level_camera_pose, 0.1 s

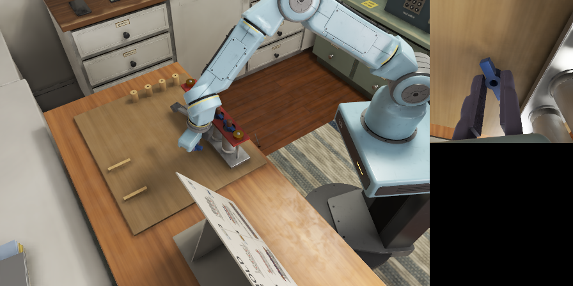R -72 793 673, -15 98 9, 48 0 88, 16. Camera 1703, -1 76 65, 100 2 0
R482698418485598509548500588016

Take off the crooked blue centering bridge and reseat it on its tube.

R482688421485598510557500582009
